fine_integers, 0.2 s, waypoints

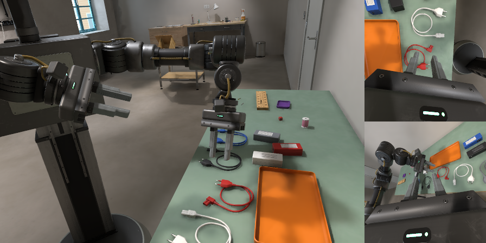R 515 169 1170, 20 89 -41, 73 -41 -54, 34. L 546 395 975, 25 -31 -92, -85 -53 -5, 32. Camera 1034 64 1355, -82 38 -42, 45 89 -8
51480,16909,116955,-19391,-7216,-7373,3421,54604,39521,97542,25597,-14331,5636,3177

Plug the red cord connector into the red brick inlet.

51986,19793,117679,-19916,-5691,-7240,3421,54560,37482,95152,25571,-15805,3733,3177
